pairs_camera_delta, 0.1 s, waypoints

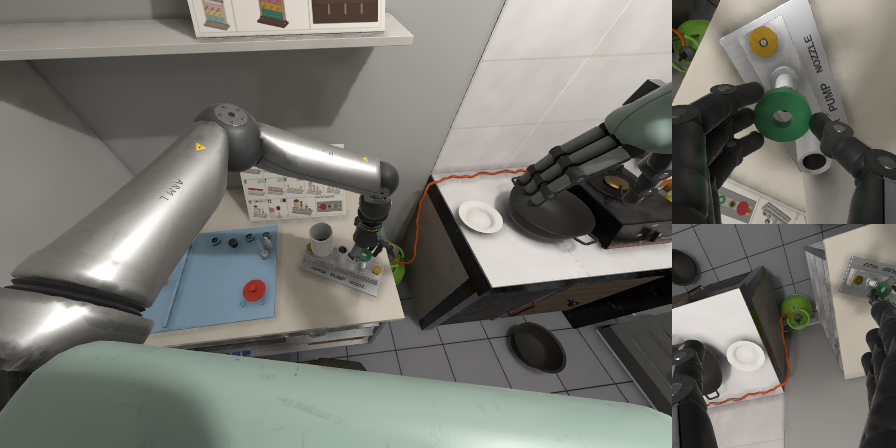R 376 -50 340, 0 60 80, -99 -8 6, 126, tips 0 -75 145, 23 74 147, 0 74 147, -23 74 147. L 91 91 712, 0 60 80, -78 50 -38, 42, tips 0 29 145, 23 -24 146, 0 -31 147, -23 -23 146. Base. Camera 1603, 0 -60 -80

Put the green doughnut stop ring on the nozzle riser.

R: position x=+0 y=-1 z=+0 rotation rx=+0.1 ry=+0.0 rz=+0.0 thumb thumb_x=+0 thumb_y=+0 thumb_z=+0 index index_x=+0 index_y=+0 index_z=+0 middle middle_x=+0 middle_y=+0 middle_z=+0 ring ring_x=+0 ring_y=+0 ring_z=+0 | L: position x=+0 y=+4 z=+2 rotation rx=+1.1 ry=+1.1 rz=-0.8 grip=-15 thumb thumb_x=+0 thumb_y=-5 thumb_z=-1 index index_x=+0 index_y=+0 index_z=+0 middle middle_x=+0 middle_y=+10 middle_z=-2 ring ring_x=+0 ring_y=+0 ring_z=+0 | base forward=+0 left=+0 turn_left=+0.0
